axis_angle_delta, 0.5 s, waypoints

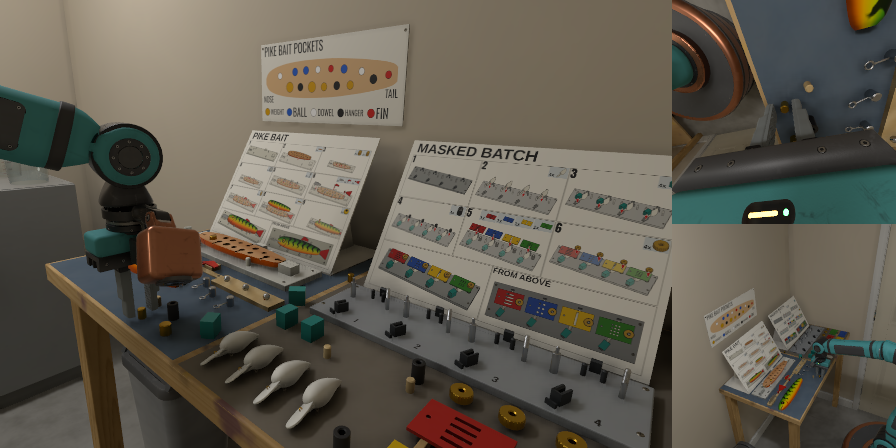R 304 -412 23, 0 0 -100, 69 -73 0, 23. Base. Camera -267 -637 300, 96 -11 -26, -11 -99 3

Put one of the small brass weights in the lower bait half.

position: 0.1 0.0 1.3; rotation: -0.11 -0.64 0.76 0.6; gripper: 0.0
base: 0.0 -0.1 0.0
